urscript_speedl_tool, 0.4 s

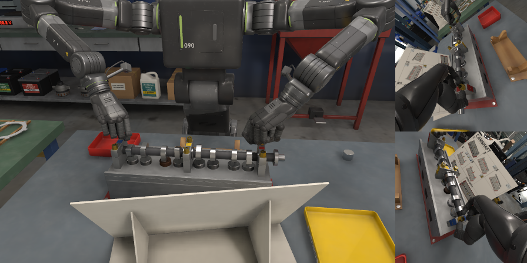R -228 420 694, 0 100 1, 63 1 -78, 9, tips 18 30 107, 18 65 108, 6 43 74, -10 40 66, -21 39 59. L 163 420 643, 1 100 0, 99 -1 17, 9, tips 17 -30 107, 18 -64 108, 7 -43 74, -10 -40 66, -22 -39 59. Base. Camera 582, -1 50 86, 100 2 0

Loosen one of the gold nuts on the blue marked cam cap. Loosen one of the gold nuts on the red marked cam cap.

speedl(in_tool([0.000, -0.004, 0.000, -0.01, 0.00, 1.33]), a=5) # right
rq_move(230) # right
set_thumb([0.000, 0.000, 0.000]) # right
set_index([0.000, 0.000, 0.000]) # right
set_middle([0.000, 0.000, 0.000]) # right
set_ring([0.000, 0.000, 0.000]) # right
set_little([0.000, 0.000, 0.000]) # right
speedl(in_tool([0.005, -0.004, 0.001, 0.01, 0.00, 1.34]), a=5) # left
rq_move(230) # left
set_thumb([0.000, 0.000, 0.000]) # left
set_index([0.000, 0.000, 0.000]) # left
set_middle([0.000, 0.000, 0.000]) # left
set_ring([0.000, 0.000, 0.000]) # left
set_little([0.000, 0.000, 0.000]) # left
set_base([0.000, 0.000, 0.000])
